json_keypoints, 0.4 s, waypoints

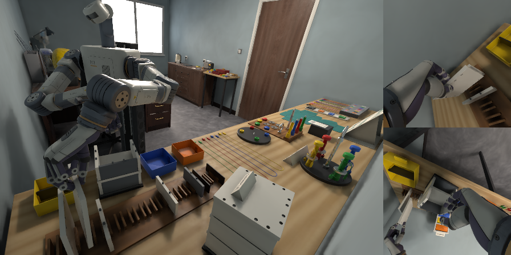R 410 238 965, 73 68 2, -12 15 -98, 27, tips 15 25 125, 21 68 126, 4 68 126, -12 68 122, -28 71 109. L 729 417 1001, 13 17 -98, -78 62 0, 5, tips 15 -37 125, 21 -57 126, 4 -56 125, -10 -40 66, -21 -39 59. Base. Camera 956 738 1314, -87 -21 -44, -27 96 8
{"right": {"points": [322.2, 156.6, 963.3, 412.9, 234.7, 988.5, 407.4, 241.8, 942.1], "thumb": [15.0, 25.5, 124.7], "index": [20.9, 67.7, 125.5], "middle": [3.8, 67.8, 125.7], "ring": [-12.4, 68.2, 121.8], "little": [-27.7, 70.8, 108.9]}, "left": {"points": [713.1, 397.2, 1118.0, 718.9, 425.1, 1000.7, 738.5, 409.4, 1000.6], "thumb": [15.4, -36.5, 125.2], "index": [20.9, -57.5, 125.7], "middle": [3.8, -55.8, 125.0], "ring": [-9.8, -39.9, 66.1], "little": [-21.0, -39.0, 59.4]}, "base": [0.0, 0.0, 0.000]}

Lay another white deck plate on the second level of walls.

{"right": {"points": [357.7, 148.0, 997.9, 457.1, 215.6, 1020.7, 439.6, 237.5, 982.5], "thumb": [14.4, 25.6, 125.0], "index": [21.4, 67.6, 125.6], "ring": [-12.5, 68.2, 121.8], "little": [-27.6, 70.7, 108.9]}, "left": {"points": [668.2, 310.8, 1231.7, 678.6, 335.6, 1114.4, 692.6, 321.4, 1114.3], "thumb": [15.9, -49.9, 120.8], "index": [20.5, -50.8, 123.4], "middle": [4.3, -48.6, 121.4], "ring": [-9.8, -39.7, 66.0], "little": [-20.7, -39.1, 59.5]}}
